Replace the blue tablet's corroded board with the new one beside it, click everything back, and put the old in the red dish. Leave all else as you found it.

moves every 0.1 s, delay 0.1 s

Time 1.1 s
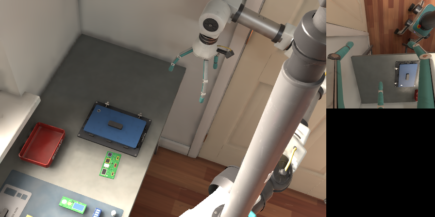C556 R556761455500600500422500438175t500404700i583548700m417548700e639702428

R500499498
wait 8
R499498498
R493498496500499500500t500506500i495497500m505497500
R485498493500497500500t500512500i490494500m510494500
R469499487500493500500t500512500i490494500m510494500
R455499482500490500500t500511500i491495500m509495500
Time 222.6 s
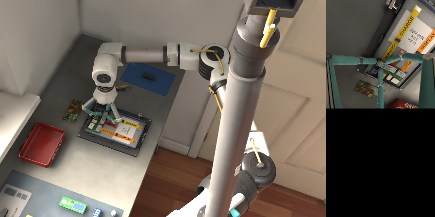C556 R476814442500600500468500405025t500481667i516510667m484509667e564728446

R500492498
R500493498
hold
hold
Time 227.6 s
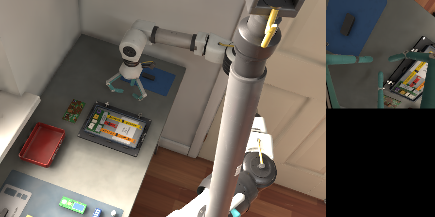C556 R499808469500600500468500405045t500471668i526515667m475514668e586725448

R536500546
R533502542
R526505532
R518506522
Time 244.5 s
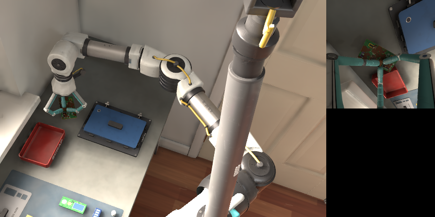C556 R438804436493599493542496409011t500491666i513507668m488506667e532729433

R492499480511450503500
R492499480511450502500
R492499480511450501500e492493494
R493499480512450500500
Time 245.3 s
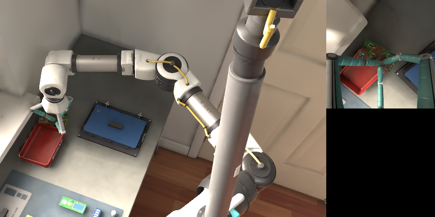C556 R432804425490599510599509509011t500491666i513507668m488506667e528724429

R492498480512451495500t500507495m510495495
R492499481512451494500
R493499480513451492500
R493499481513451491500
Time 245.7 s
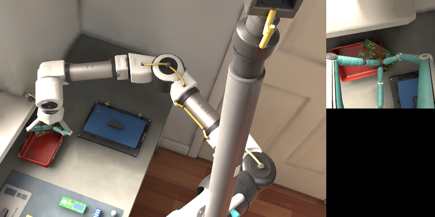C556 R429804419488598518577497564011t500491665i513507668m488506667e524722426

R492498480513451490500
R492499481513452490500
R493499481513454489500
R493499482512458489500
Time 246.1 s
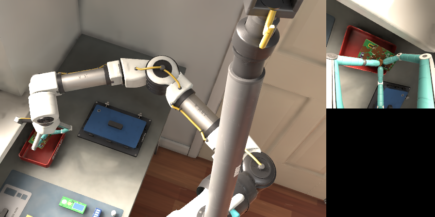C556 R426804413487596526528478593011t500491665i513507668m488506667e520720421

R495499486510467491500
R496500490507477494500
R498500495504487497500
hold
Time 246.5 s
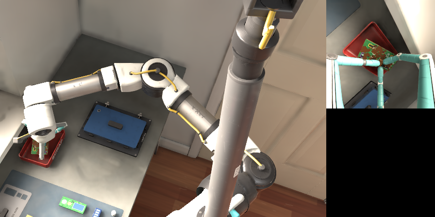C556 R425804410486594531496468595011t500491665i513507668m488506667e517718419

hold
hold
R501501497498501498500
R501504496497501497500
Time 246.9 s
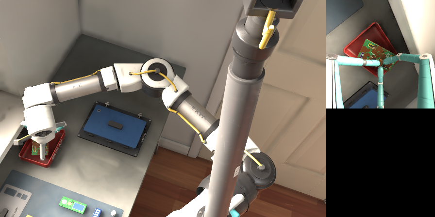C556 R425804409486594531493468594011t500491665i513507668m488506667e517719418

R501508495497501497500
R500511496498501497500
R501513497
R500514498
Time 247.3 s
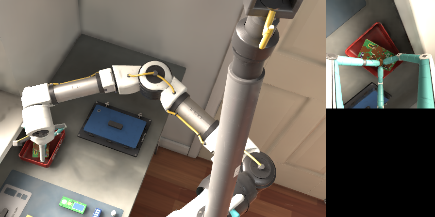C556 R425808408490596528493471596011t500491665i513507668m488506667e515721417

R500512498t500506497i488494493m509494495
R500509499
R500506499
R500504499
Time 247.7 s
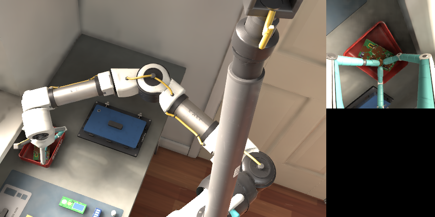C556 R425812408491596528493471596011t500491665i512507668m488506667e515724417

hold
hold
hold
hold
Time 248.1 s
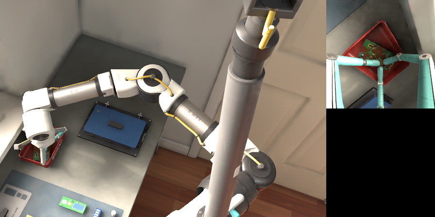C556 R425813408491596528493471596011t500491665i512507668m488506668e515724417

Rt500503498i494497496m505497497
Rt500501500i500500501m501500500
Rt500499500i501500500m499500500
Rt500498500i502501500m498501500
Rt500497500i502501500
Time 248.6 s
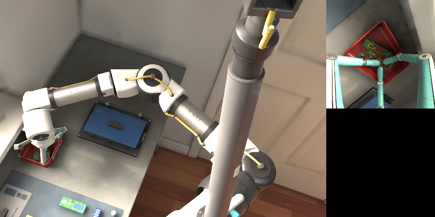C556 R425813408491596528493471596012t500491665i512507668m488506668e515724417

Rt500496501i501501500m499502500
Rt500496502
hold
R500497499t500498501
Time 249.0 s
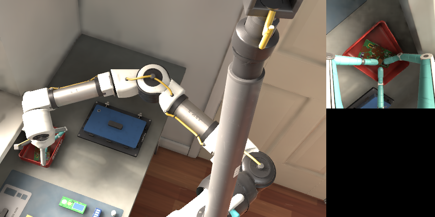C556 R425813408490596528493471596018t500486667i514508668m486508668e515724417

R500493499
R500486499
R500479498
R501472498
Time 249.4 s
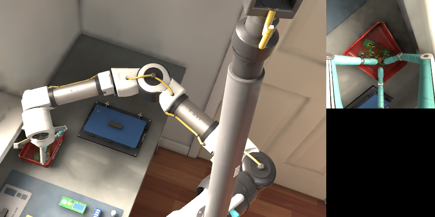C556 R425810408491596528493471596019t500484667i514508668m486508668e515723417

R502467498499500500500
R505463497497500499500m500500499
R509459496495500498500
R515458494492500497500
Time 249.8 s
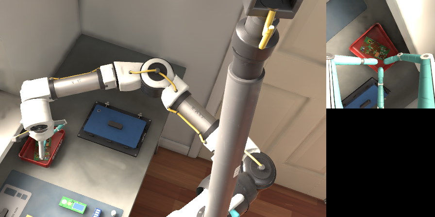C556 R427797407491596525493474596018t500484667i514508668m486508667e517716418

R521459492490500496500
R526463491487500495500
R529470490486500495500
R527478490486500495500
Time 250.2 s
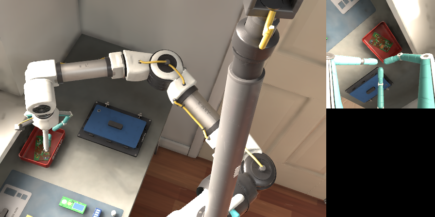C556 R434785405495599514492486599018t500484667i514508668m486508667e522713422

R523485491488500495500
R516491493492500496500
hold
R503498497
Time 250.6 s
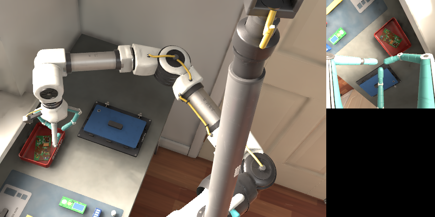C556 R442781401500600501491499600018t500484667i514508668m486508667e527713426

Re500497499
hold
hold
hold
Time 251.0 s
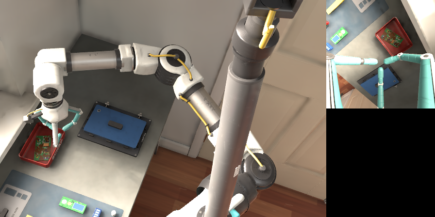C556 R443780401501600500491500600018t500484667i514508668m486508667e528712426

hold
hold
hold
hold
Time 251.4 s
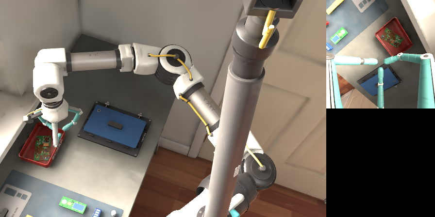C556 R442780401501600500491500600018t500484667i514508668m486508667e528712426

hold
hold
hold
hold
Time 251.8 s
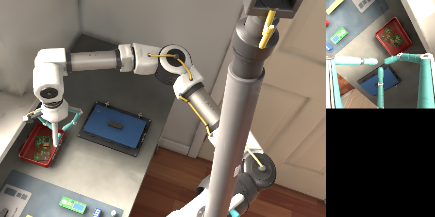C556 R442780401501600500491500600018t500484667i514508668m486508667e528712426

done
